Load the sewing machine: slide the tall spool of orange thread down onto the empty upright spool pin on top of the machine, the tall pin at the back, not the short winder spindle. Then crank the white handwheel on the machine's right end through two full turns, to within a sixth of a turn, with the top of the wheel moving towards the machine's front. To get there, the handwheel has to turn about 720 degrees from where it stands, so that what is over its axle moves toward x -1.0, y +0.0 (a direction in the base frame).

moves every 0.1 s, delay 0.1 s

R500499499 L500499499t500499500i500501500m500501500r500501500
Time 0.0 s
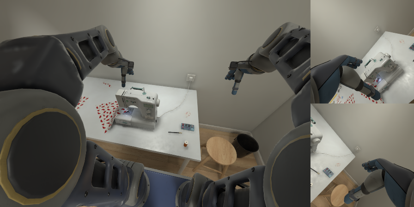C547 R578572343500600500522500598080t513490603i518589604m503590605r489590602e535524247 L470577363500600500478500402081t513510603i518411604m503411605r489410602e468524257

L501501499t500489501i500512501m500512500r500512500
L504504500i500514501
L510510501t500486501i500513501m500512500r500512500
L516515503t500488500i500511500m500512500r500512500
L523523505500501500500t500496500i500502500m500501500r500507500
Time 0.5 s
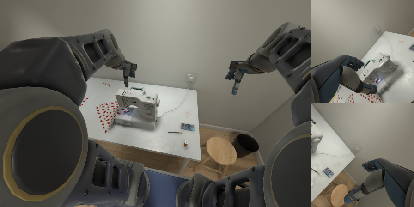C547 R578572344500600500522500598080t513490603i518589604m503590605r489590602e535523247 L473580364500600500478500402060t513497605i518426606m503423605r489423602e468524258

L529530508500503500500t501484499i500509499m500505499r500506500
L534535509500503500500t500498500i500500499m500502500r500504500
L537537509501504500500t501485498i500508499m500506499
L538538509501504500500t499502500i500500501m500504500
L538539509500504500500t500490499i500507500
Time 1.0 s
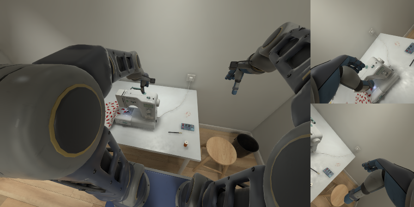C547 R578572344500600500522500598080t513490603i518589604m503590605r489590602e535523247 L490598368500600500473500404039t513484604i518434605m503431605r490432602e471523267

L539539508500504499500t499506501i500498501
L539540507500504499500i500498500
L538540506500504500500
L537540505501504500500t500503500
L538540502501505500500
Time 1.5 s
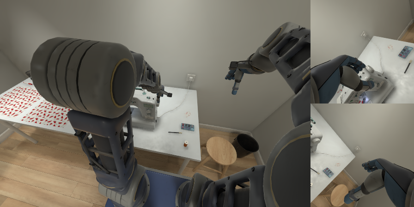C547 R578572343500600500522500598080t513490603i518589604m503590605r489590602e535523247 L510619372500600500466500406043t512488605i518433606m503433605r490432602e478524284

L538540500500504500500
L537541498500504499500
L537541496500504499500
R499499498 L535542493500504500500
L535542490501504500500
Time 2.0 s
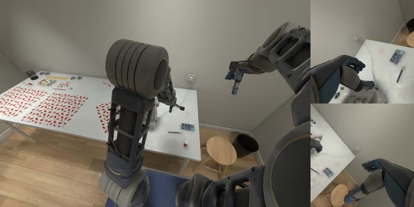C547 R578572343500600500522500598080t513490603i518589604m503590605r489590602e535523247 L530642372500600500459500409043t512488605i518433606m503433605r490432602e492531302

L533541485501504500500
L532541480500503500500
L529540475500502500500
L526539471
L525539469e534526508
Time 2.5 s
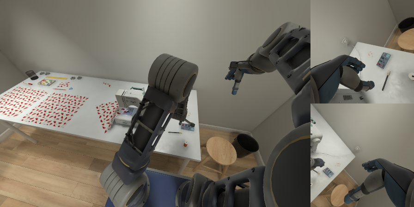C547 R578572343500600500522500598080t513490603i518589604m503590605r489590602e535523247 L547664362500600500454500411043t512488605i518433606m503433605r490432602e511543312

L524541469e534529508
L521541472e535532506
L518541476e533535505
L513538483e527534507
L507533490e520530509
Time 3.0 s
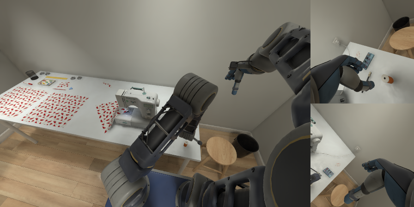C547 R578572343500600500522500598080t513490603i518589604m503590605r489590602e535524247 L558687348499600500454500411043t512488605i518433606m503433605r490432602e530558315

L503524495e512523509
L501516497e507516506
L500508499e503508503
Le501503502
hold
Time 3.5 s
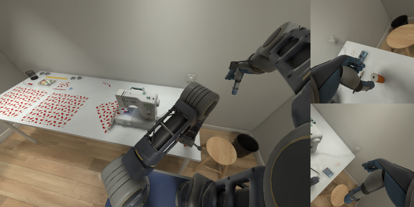C547 R578572343500600500522500598080t513490603i518589604m503590605r489590602e535523247 L559696346500600500454500411043t512488605i518433606m503433605r490432602e536569318

hold
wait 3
L499498499
hold
hold
hold
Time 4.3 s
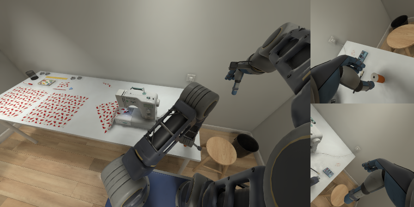C547 R578572343500600500522500598080t513490603i518589604m503590605r489590602e535524247 L559696346500600500454500411043t512488605i518433606m503433605r490432602e536569318

L499501499
L499504499
L499509498
L500514498500500499500
L500518499
L499520499
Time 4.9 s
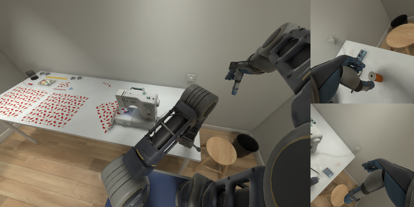C547 R578572343500600500522500598080t513490603i518589604m503590605r489590602e535524247 L559700345500600500454500411043t512488605i518433606m503433605r490432602e538573319

L499519498
L500516499t500495500i500505500m500505501r500505500
L500511500
L499507499t500495500i500505500m500505500r500505500
Lt500495500i500506500m500506500r500505500
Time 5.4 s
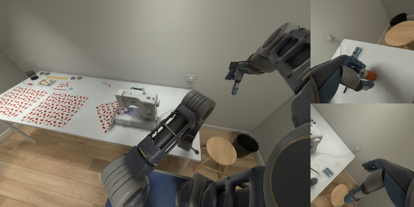C547 R578572343500600500522500598080t513490603i518589604m503590605r489590602e535524247 L559710345500600500454500411037t512485605i518436606m504436606r490436602e540582323

Lt500495500i500506500m500506500r500505500
Lt500495500i500506500m500505500r500505500
Lt500495500i500506500m500506500r500505500
Lt500495500i500506500m500506500r500505500
Ri499500500m500494500r500499500 Lt500500499i500502500m500506500r500505500
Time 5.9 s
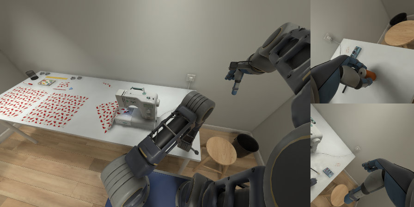C547 R578572343500600500522500598080t513490603i518589604m503590605r489590602e535524247 L559710345501600500454500411023t512479605i518444606m504444606r490443602e540583323

Ri497500500m500472495r500483501 Lt500500499i500501499r500505500
Ri496500500m501453477r501456489 Lt501493499i500505499m500501499r500507500
Ri496500500m502456463r502447464 Lt501492499
Rm502475466r502463455 Li500504499
Rr501486465
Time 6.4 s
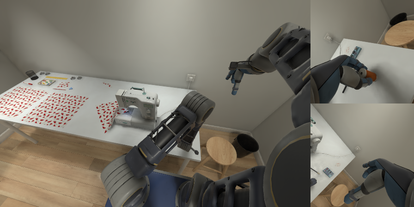C547 R578572343500600500522500598064t513490603i514589604m504544585r490547591e535524247 L559710345501600500454500411020t512479605i518446606m503447606r490452602e540583323

Rm500498493
Rm500499495r500500495
hold
Rt500505501i500495501 Lt501486496i499509497m500503498
R500499499500501502500 Lt502478493i499513496m500506498
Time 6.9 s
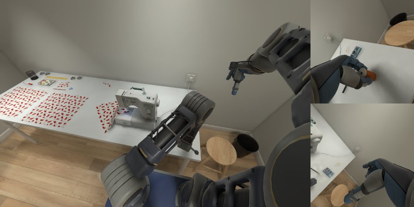C547 R578572343500600500522500598060t513489603i513588604m505536563r491533556e535524247 L559710345501600500454500411020t513478605i518446606m503447605r490453602e540583323

R500499499499502504500t500505501 Lt502477492i499514495
R500499499498504506500t500507502i500497501r500500499 L500496499m500506498
R500499499497506508500t500501500i500503499 L500491499t503479493
R501500499497507511500t500508501i500498500m500500499 L500483500i499515495
R502500499497508512500t500516501i500489501m500500498r500500498 L499476500
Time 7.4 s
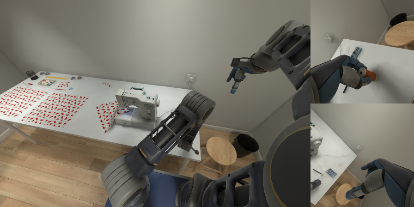C547 R578572343491600497527505596048t513497605i513579607m505536562r491534555e536523249 L559709345501600500454500411017t512476604i518446606m503447605r490453602e540581322

R501499499496508513500t501525500i501479501m500500497r500500497 L496468503
R501499499496508513500t500493499i500510498m500500501r500500501 L493461508
R501500499497508512500i499518497 L488457514500499500500
R501500499497508512500 L484456518500498500500
R501499499496508513500 L480458523500497500500
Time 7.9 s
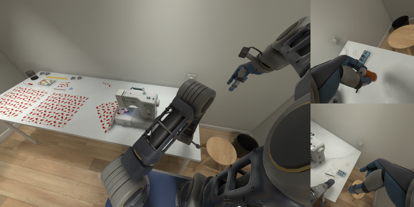C547 R578572343468595494538518591039t513503606i513575608m505536562r491533555e539523254 L557692349501600500454500411017t512476604i517446606m503447605r490453602e532565319

R501500499496508513500 L479460526500497501500
R501500499496508512500 L477461527500497501500
R501501499496508512500 L477462528500496500500
R499503500496508513500 L476463528500496500500
R497508502496508513500 L476463528500497500500
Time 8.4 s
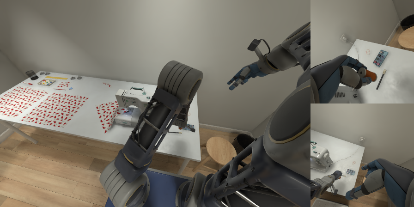C547 R578572343446584495545534582049t513496605i513580606m505536562r491534556e543523259 L546671363500600500459500409017t512476604i517446606m503447605r490453602e516548316

R493515506497508512500i500503499 L477462528500497500500
R489522509497508512500 L477462528500497500500
R484531514496508513500 L477462527500497500500
R481538517496508513500 L476463528500496500500
R478543520496508512500 L476463528501496500500
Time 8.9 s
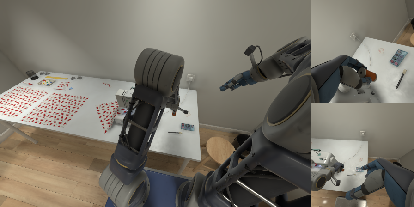C547 R573582348427569499547550573049t513496605i513579607m505536562r491534556e547524265 L534651379500600500465500406017t512476604i517446606m503447605r490453602e502538312

R477545521497509512500 L475464528501497500500
R476546521497509512500 L473465528500497500500
R476545521496508513500 L471466528500497500500
R476544522496508513500 L469467527500497500500
R475544522497508512500 L468470526500497500500
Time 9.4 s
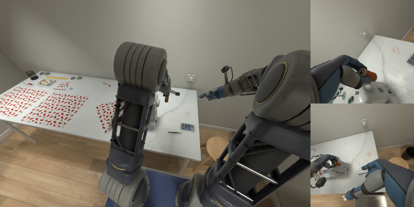C547 R561605360414550507543566562049t513496605i513579607m505536562r491534556e553527278 L520632394500600500471500404017t512476604i517446606m503447605r490453602e492534310

R474544523497508512500 L465473525500497501500
R474544523496508512500 L461476525500496500500
R474543523496509512500 L458481524500497500500
R473542524496509513500 L457486522501498500500
R472542525497508513500 L458491519
